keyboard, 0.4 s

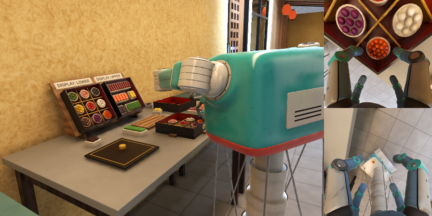R 453 294 1231, 1 100 0, 54 0 -84, 80, tips 0 -47 123, 47 0 123, 0 46 123, -46 0 123. L 226 353 1196, 1 100 0, -83 1 55, 80, tips 0 47 123, 47 0 123, 0 -46 123, -47 0 123. Base. Camera 1188, -1 24 97, 100 4 0

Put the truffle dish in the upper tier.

R> x1 L> r27 s1
